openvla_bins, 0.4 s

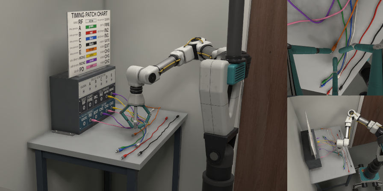R -39 182 1791, -2 97 26, 86 15 -49, 23, tips 0 -18 167, 15 9 167, -16 9 168. Base. Camera 656, 2 -97 -26

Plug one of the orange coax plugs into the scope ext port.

129 145 135 127 126 127 34 128 128 128 128 128 128 128 128 128 128 128 128
